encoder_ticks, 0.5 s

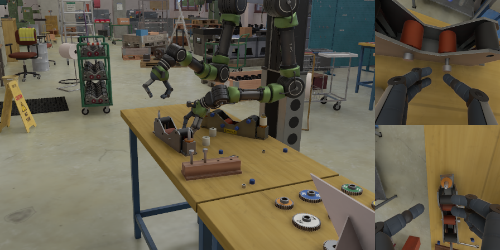R joints -25 12 108 -15 -71 -161, 577 -20 180, 17 5 -98, -98 -9 -18, 45, tips 0 -31 129, 12 31 131, -12 30 131. L joints -7 -18 110 49 -58 79, 472 99 45, 54 -10 -84, 10 -98 18, 21, tips 0 19 145, 12 -19 146, -12 -19 147. Torso joints 749. Base. Camera 1073 1641 595, -35 -89 -30, -93 37 0
1760,2180,3276,1879,1237,221,45,0,-31,129,12,31,131,-12,30,131,1970,1847,3302,2609,1391,2951,21,0,19,145,12,-19,146,-12,-19,147,749,0,0,2048

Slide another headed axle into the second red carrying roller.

1760,2180,3277,1880,1236,220,45,0,-31,129,12,30,131,-12,30,131,1949,1852,3299,2598,1407,2969,31,0,25,145,12,-23,146,-12,-24,147,749,0,0,2048
